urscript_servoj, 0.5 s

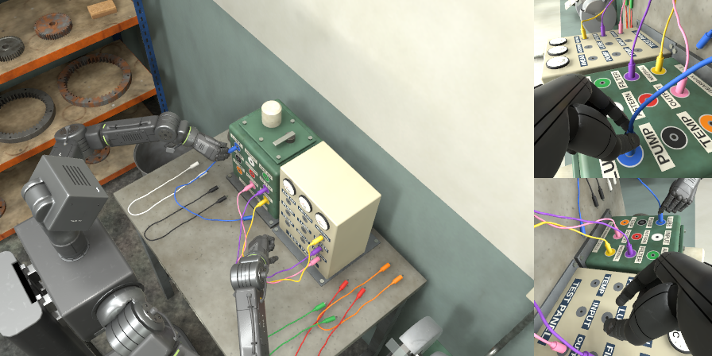R joints 27 56 -28 137 51 -64 -33, 468 -167 211, 65 -14 -74, 21 98 0, 9, tips 13 24 105, 13 54 105, 6 36 62, -9 33 56, -18 33 50. L joints 40 59 -40 112 76 -42 -72, 567 202 206, 78 -1 -62, 2 100 0, 0, tips 14 -31 104, 14 -48 105, 6 -37 57, -8 -35 51, -18 -34 45. Torso joints 791. Base. Camera 74 -689 1464, 35 47 -81, 80 -60 -1
servoj([0.4751, 0.9730, -0.4897, 2.3847, 0.8838, -1.1127, -0.5817]) # right
rq_move(228) # right
set_thumb([0.013, 0.024, 0.105]) # right
set_index([0.013, 0.054, 0.105]) # right
set_middle([0.006, 0.036, 0.062]) # right
set_ring([-0.009, 0.033, 0.056]) # right
set_little([-0.018, 0.033, 0.050]) # right
servoj([0.6952, 1.0246, -0.6944, 1.9474, 1.3284, -0.7413, -1.2594]) # left
rq_move(255) # left
set_thumb([0.014, -0.031, 0.104]) # left
set_index([0.014, -0.048, 0.105]) # left
set_middle([0.006, -0.037, 0.057]) # left
set_ring([-0.008, -0.035, 0.051]) # left
set_little([-0.018, -0.034, 0.045]) # left
set_torso([0.791])
set_base([0.000, 0.000, 0.0000])

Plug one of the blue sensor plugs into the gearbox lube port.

servoj([0.4808, 0.9666, -0.4949, 2.3722, 0.8860, -1.1122, -0.5888]) # right
set_index([0.012, 0.054, 0.105]) # right
set_middle([0.005, 0.036, 0.062]) # right
set_little([-0.017, 0.033, 0.050]) # right
servoj([0.6870, 0.9929, -0.6970, 1.8952, 1.3159, -0.6766, -1.3404]) # left
set_thumb([0.012, -0.040, 0.101]) # left
set_index([0.014, -0.038, 0.102]) # left
set_middle([0.006, -0.037, 0.055]) # left
set_ring([-0.008, -0.035, 0.049]) # left
set_little([-0.018, -0.034, 0.044]) # left
set_base([0.000, 0.000, -0.0002])
